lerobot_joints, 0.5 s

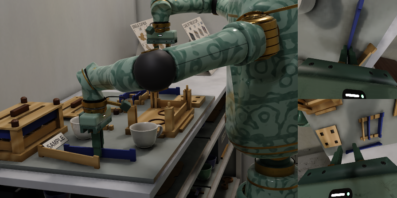R joints 128 75 -113 124 -116 109 -68, 396 -343 180, 0 1 -100, 98 -17 0, 32. L joints 92 48 -97 98 111 -93 70, 508 252 36, 0 -1 -100, 15 99 -1, 5. Torso joints 284. Base. Camera 165 1401 500, 16 -95 -26, -99 -15 -5
{"right_j1.pos": 128.1, "right_j2.pos": 75.0, "right_j3.pos": -112.9, "right_j4.pos": 123.8, "right_j5.pos": -116.4, "right_j6.pos": 109.2, "right_j7.pos": -67.8, "right_grip.pos": 29, "left_j1.pos": 91.7, "left_j2.pos": 47.9, "left_j3.pos": -96.8, "left_j4.pos": 97.8, "left_j5.pos": 110.8, "left_j6.pos": -92.9, "left_j7.pos": 70.0, "left_grip.pos": 4, "t1.pos": 284.1, "forward.pos": 0.0, "left.pos": 0.0, "turn_left.pos": 0.0}

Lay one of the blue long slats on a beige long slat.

{"right_j1.pos": 128.1, "right_j2.pos": 75.1, "right_j3.pos": -112.9, "right_j4.pos": 123.8, "right_j5.pos": -116.4, "right_j6.pos": 109.2, "right_j7.pos": -67.8, "right_grip.pos": 29, "left_j1.pos": 96.9, "left_j2.pos": 48.4, "left_j3.pos": -96.5, "left_j4.pos": 100.6, "left_j5.pos": 116.7, "left_j6.pos": -98.2, "left_j7.pos": 72.7, "left_grip.pos": 0, "t1.pos": 284.1, "forward.pos": 0.0, "left.pos": -0.1, "turn_left.pos": 0.0}
